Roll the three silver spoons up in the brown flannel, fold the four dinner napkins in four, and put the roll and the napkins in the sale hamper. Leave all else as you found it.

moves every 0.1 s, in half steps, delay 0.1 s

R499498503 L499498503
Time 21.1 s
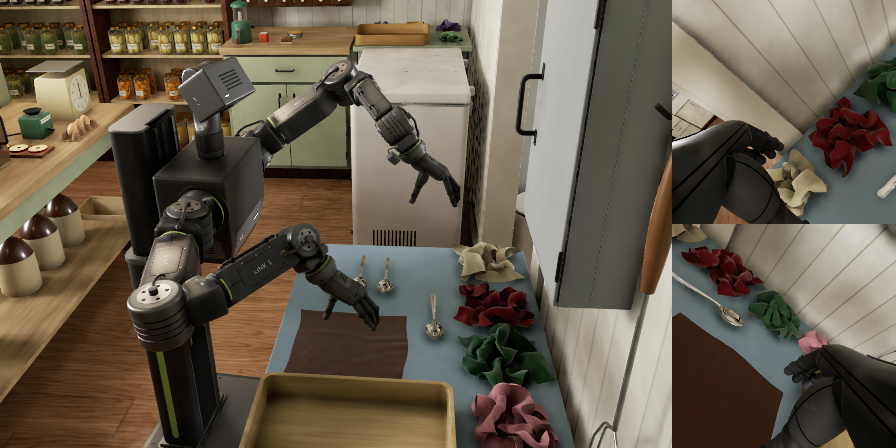C528 R503699522500600500598500480080t513490603i518589604m503590605r489590602l476588586e423660477 L554671599500600500402500520081t513510603i518411604m503410605r489410602l476412586e504621674

E490498
E465492
E432485
E400478
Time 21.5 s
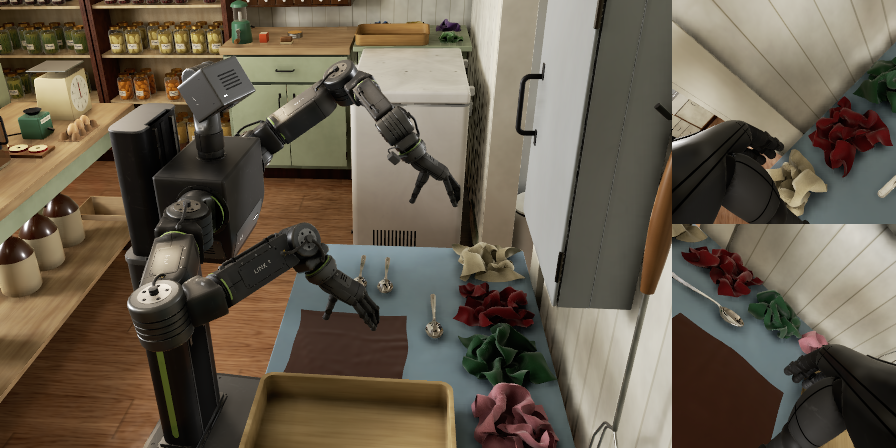C528 R503699523500600500598500480080t513490603i518589604m503590605r489590602l476588586e423660477 L555671599500600500402500520081t513510603i518411604m503410605r489410602l476412586e504621674

E382474
E382474
E401479
E435486
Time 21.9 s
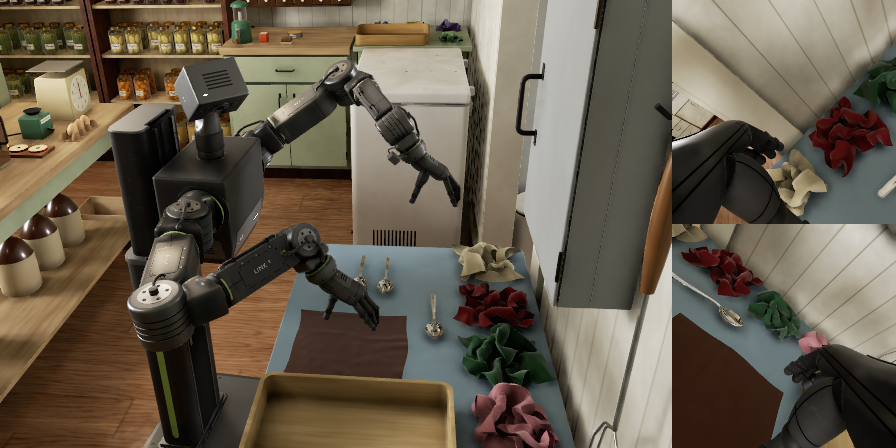C528 R503699522500600500598500480080t513490603i518589604m503590605r489590602l476588586e423660477 L555671599500600501402500520081t513510603i518411604m503410605r489410602l476412586e504621674

hold
hold
hold
L497500501
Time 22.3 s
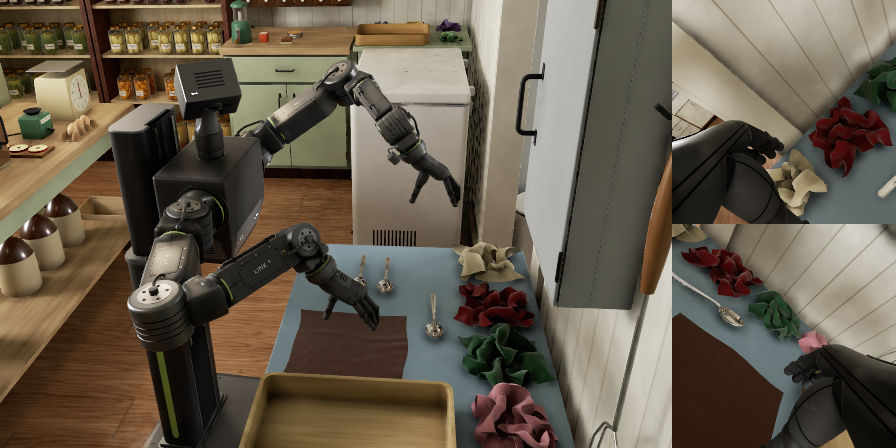C528 R503699523500600500598500480080t513490603i518589604m503590605r489590602l476588586e423660477 L555671599500600501402500520081t513510603i518411604m503410605r489410602l476412586e504621674

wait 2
R497498501
R497492501e500492500 L498492504e500494500
R497478501e500478500 L498476504e500480500
R499458502e502462501 L498458504e500462500
R499440502e504450500 L497440501e501448498
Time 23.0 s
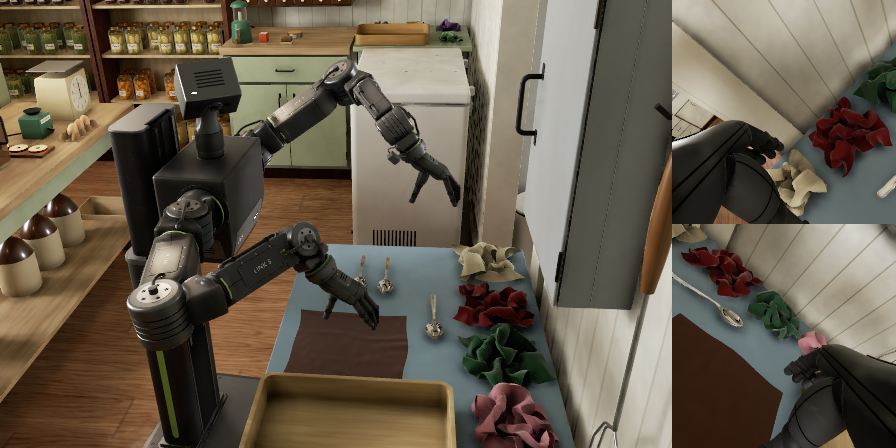C528 R503698522500600500598500480080t513490603i518589604m503590605r489590602l476588586e423660477 L555671599500600501402500520081t513510603i518411604m503410605r489410602l476412586e504620674

R499428502e504440500 L497428501e501440498
R498428504e504438500 L497428501e501438498
R498434504e502438501 L498434504e501438498
R499434502e502438501 L498436504e500440500
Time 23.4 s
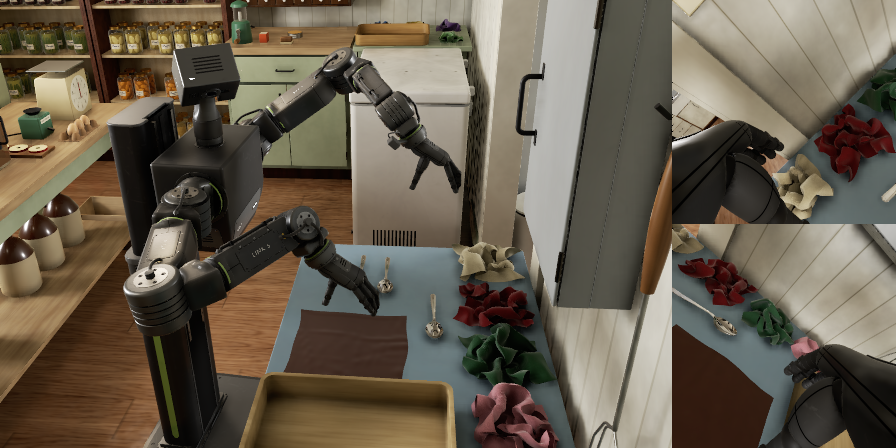C528 R503688522500600500598501480080t513490603i518589604m503590605r489590602l476588586e423651477 L555661598500600500402500520081t513510603i518411604m503410605r489410602l476412586e504611674

R497440501e502440501 L498440504e501442498
R497440501e502442501 L499440502e501444498
R497446501e502444501 L497446501e503446499
R499456502e502448501 L497458501e503450499
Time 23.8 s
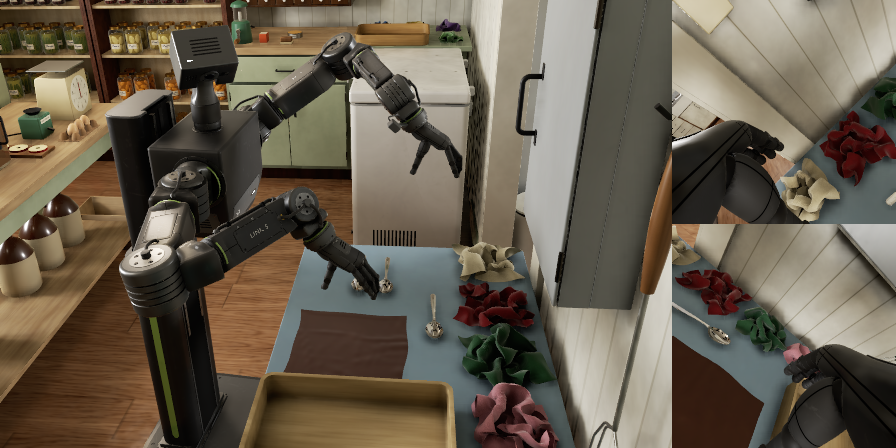C528 R503679522500600500598500480080t513490603i518589604m503590605r489590602l476588586e423642477 L555652599500600500402500520081t513510603i518411604m503410605r489410602l476412586e503602674

hold
hold
hold
hold
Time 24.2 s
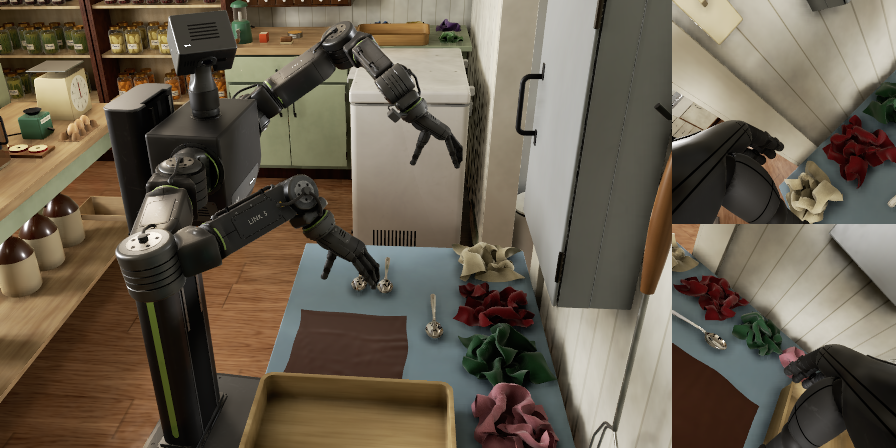C528 R503674522500600500598500480080t513490603i518589604m503590605r489590602l476588586e423636477 L554647599500600501402500520081t513510603i518411604m503410605r489410602l476412586e504596674

hold
R497498503 B497495502
B491483506
L496496500 B484468511
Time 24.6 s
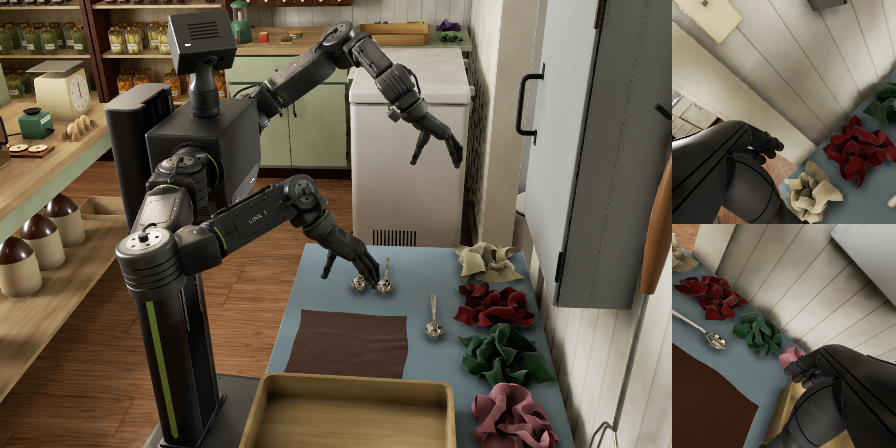C528 R503674522499600500598501481080t513490603i518589604m503590605r489590602l476588586e423636476 L554647599500600500402500519081t513510603i518411604m503410605r489410602l476412586e503596674

B479456515
B476451517
B476452516
B479460514
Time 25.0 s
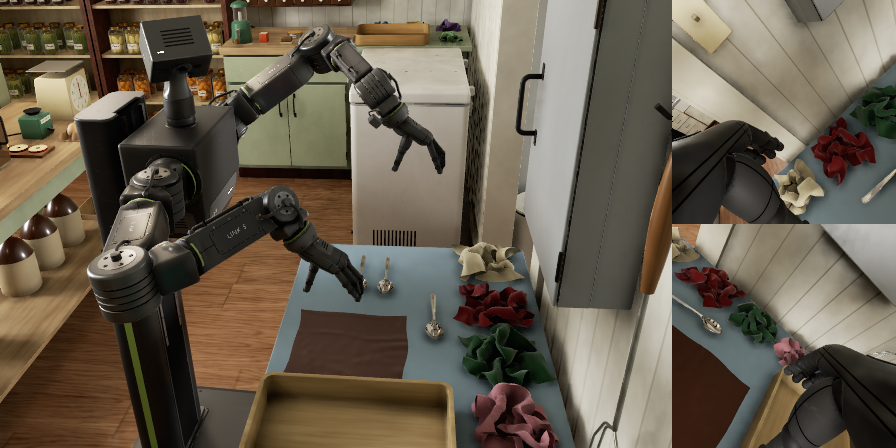C528 R494674509500600500599500485080t513490603i518589604m503590605r489590602l476588586e417635463 L541646588500600501401500515081t513510603i518411604m503410605r489410602l476412586e490595663

B486472510
hold
hold
hold
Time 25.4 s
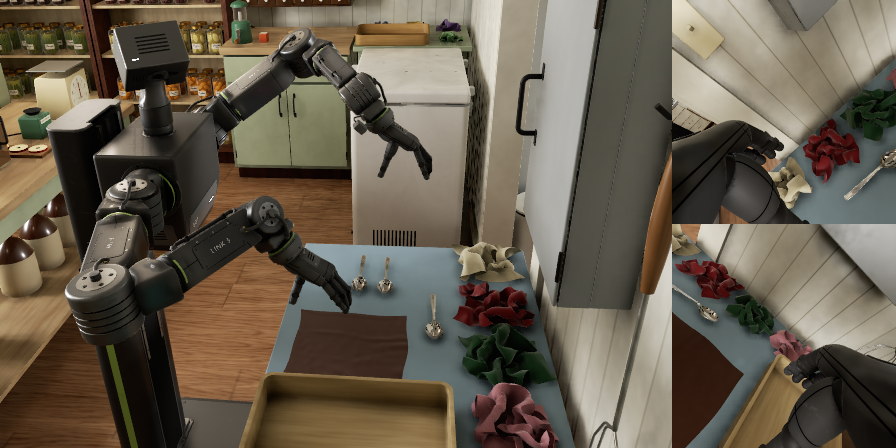C528 R489674503500600501599500487080t513490603i518589604m503590605r489590602l476588586e414636452 L535646582500600501401500513081t513510603i518411604m503410605r489410602l476412586e480596655

hold
hold
hold
hold
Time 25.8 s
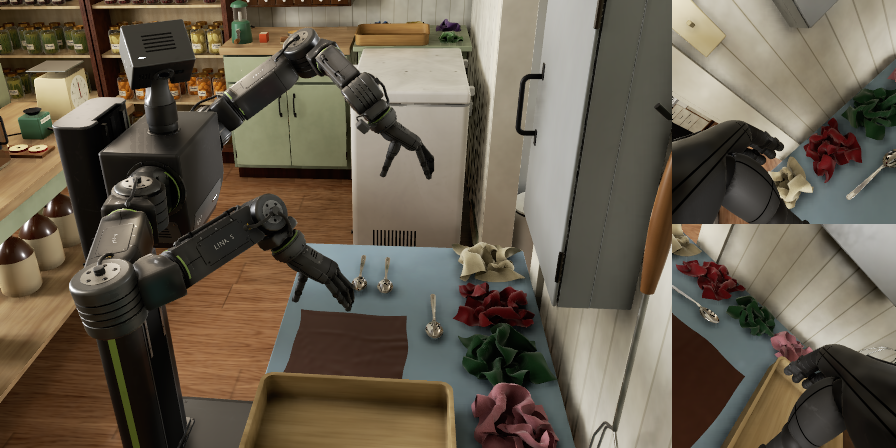C528 R490674504500600500599500487080t513490603i518589604m503590605r489590602l476588586e413636452 L536646583500600500401500513081t513510603i518411604m503410605r489410602l476412586e480596655

hold
hold
hold
hold
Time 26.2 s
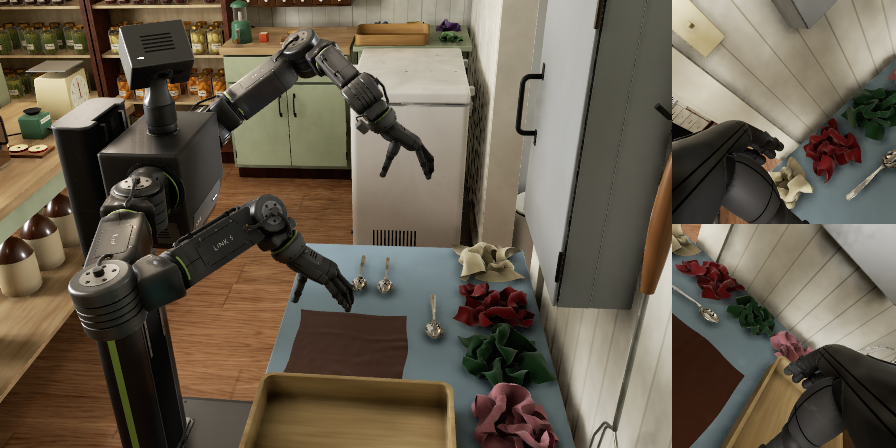C528 R490674504499600500599501487080t513490603i518589604m503590605r489590602l476588586e413636452 L536647583500600500401500513081t513510603i518411604m503410605r489410602l476412586e480596655

hold
E508502
E530506
E562511
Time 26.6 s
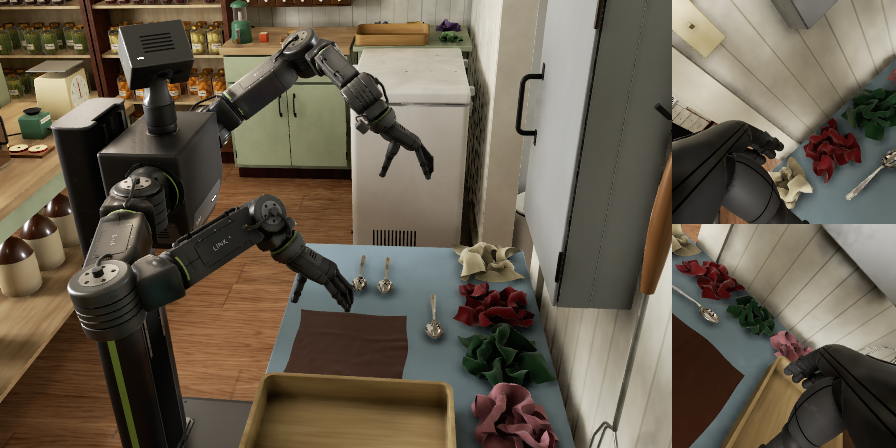C528 R490674503500600500599500487080t513490603i518589604m503590605r489590602l476588586e413636452 L536646583500600501401500513081t513510603i518411604m503410605r489410602l476412586e480596655

E597517
E624522
E639525
E639526
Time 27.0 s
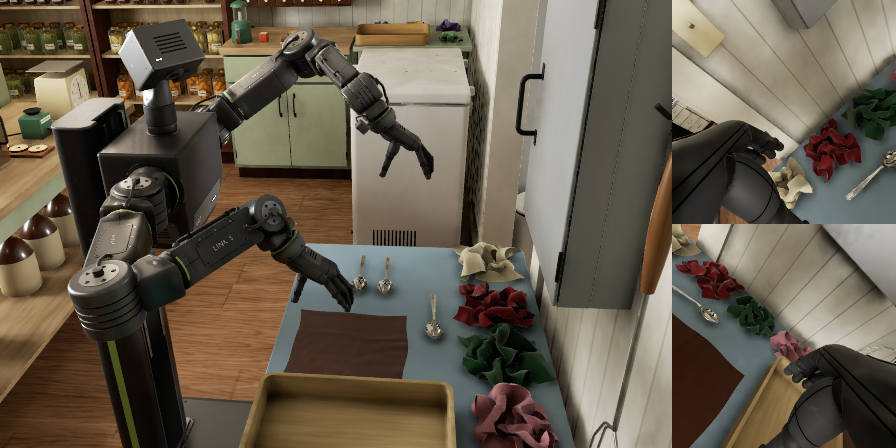C528 R490674503500600500599500487080t513490603i518589604m503590605r489590602l476588586e413636452 L536646583500600501401500513081t513510603i518411604m503410605r489410602l476412586e480596655

E623523
E594517
E557510
hold
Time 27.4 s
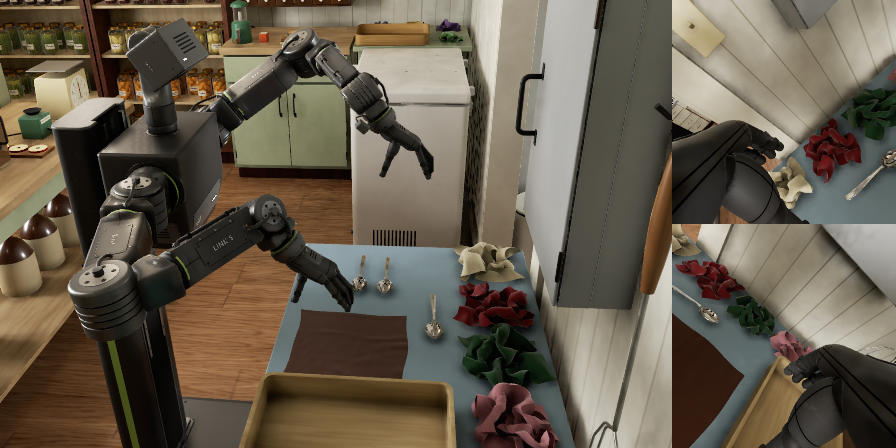C528 R490674503500600500599500487080t513490603i518589604m503590605r489590602l476588586e413636452 L536646583500600500401500513081t513510603i518411604m503410605r489410602l476412586e480596655

hold
hold
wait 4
Lr500502500
Li501500500m501500500r500521500l501508504
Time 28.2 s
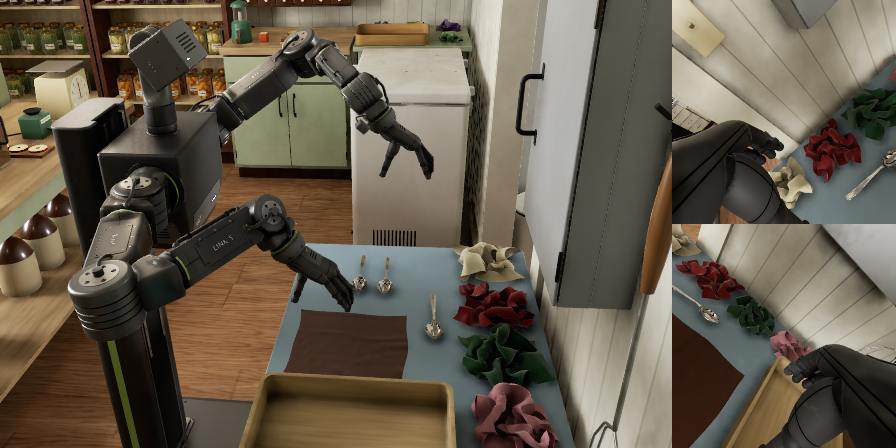C528 R490674503500600500599500487080t513490603i518589604m503590605r489590602l476588586e413636452 L536646583500600500401500513081t513510603i518411604m503410605r489410602l476412586e480596655

Li502500500r501547487l503534504
Lm502500500r502550465l506553486
Lr502533457l505544465
Lr501512469l503522463
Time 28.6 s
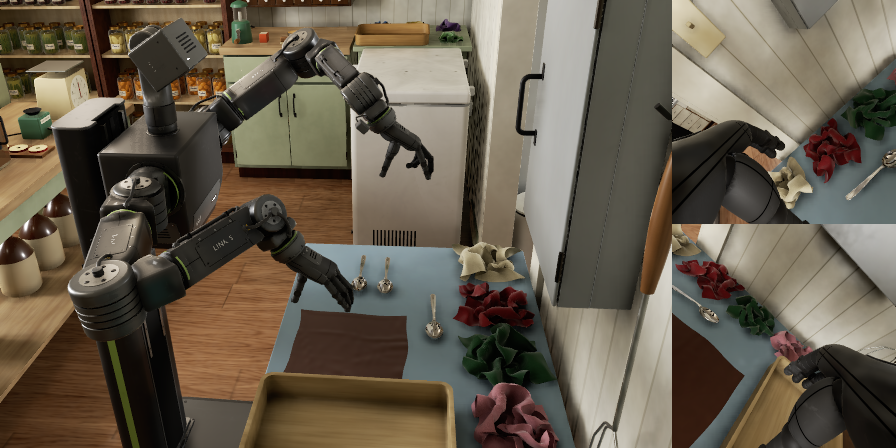C528 R490674503500600500599500487080t513490603i518589604m503590605r489590602l476588586e413636452 L536646583500600500401500513081t513510603i519411604m505410605r491462580l481457583e480596655

Lr501502488l500503478
Ll500499491
L496502503t500498501i500502501m500502500r500500496
L493512507t500495501i500504501m500503500
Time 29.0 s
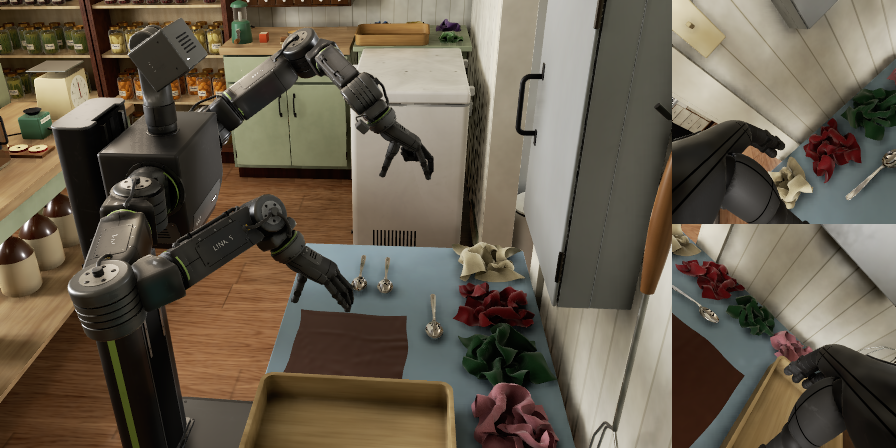C528 R490674503500600500599500487080t513490603i518589604m503590605r489590602l476588586e413636452 L536646583500600500401500513081t513511603i520411604m505410605r492467559l482467552e480596655

L489524511t500498501i500504501l500500499
L484538518t500496501i500505501m500504500
L481550523t500489502i500508501m500508500r500500498l500500498
L477562527t500496500i500502500m500504500r500499500l501500500
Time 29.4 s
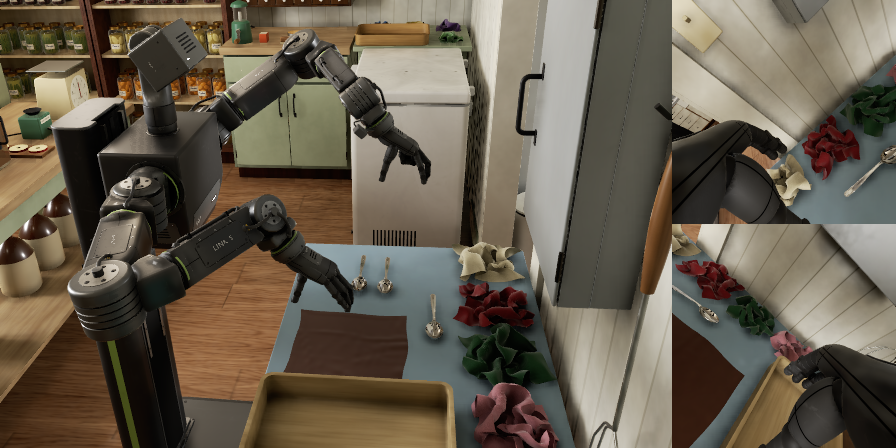C528 R490674503500600500599500487080t513490603i518589604m503590605r489590602l476588586e413636452 L535650584500600500401500513078t513506604i520417606m505415605r492467556l482467550e480597656

L474570530t500491501i500503500m500503500r500500499l500500499
L470578532t500502499i500499499m500502500r500500501l500500501e502524528
L468584534t500498500i500501500m500503500
L464588537t500486500i500507501m500510500r500500499l500500499
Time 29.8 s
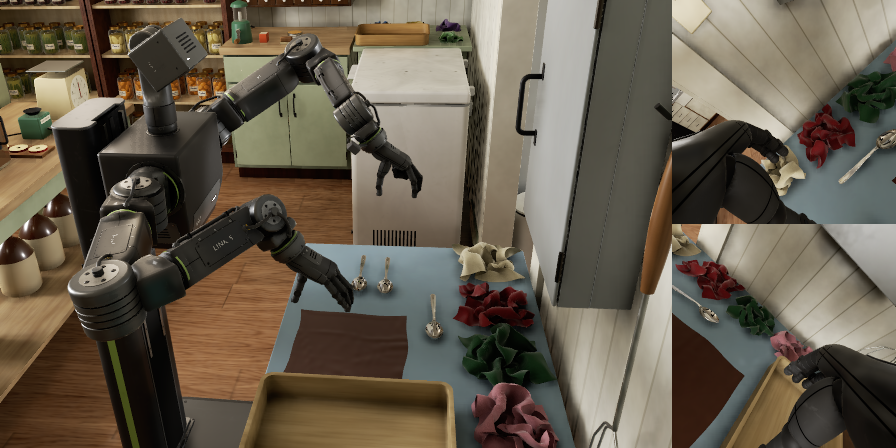C528 R490674503500600500599500487080t513490603i518589604m503590605r489590602l476588586e413636452 L531661589500600500401500513067t513499605i520420606m505420605r492466555l482467550e481600661

L462592537t500497500i500504500m500505500r500499500l501500500
L463598539500498500500t500499499
L463598539t500502499i500500499m500502500r500500501l500500501e506544529
L463600541i500502499e506546528
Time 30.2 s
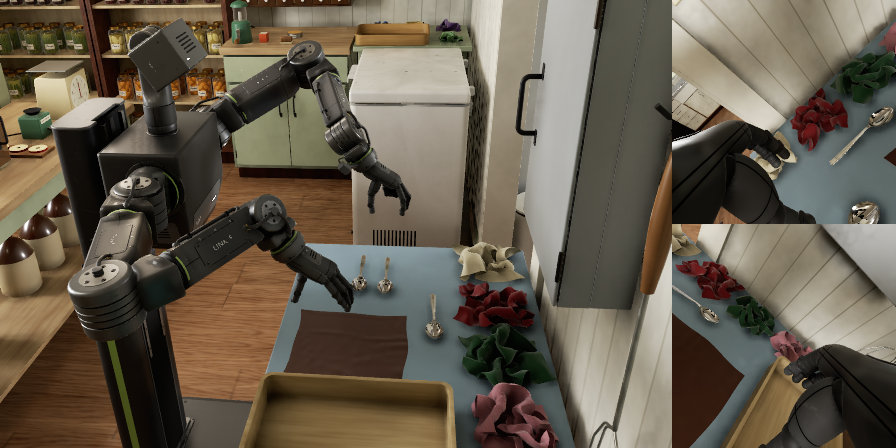C528 R490674503500600500599500487080t513490603i518589604m503590605r489590602l476588586e413636452 L526675594500600500401500512057t513495605i520425606m505426605r492466555l483467550e481606666

L463600541t500496500i500502500m500503500
L463598539t500483499i500509500m500510499r500500498l500500498e506570531
L463598539t500495500i500505500m500505500r500500499l501500500e504576534
L464592537i500505500r500500501
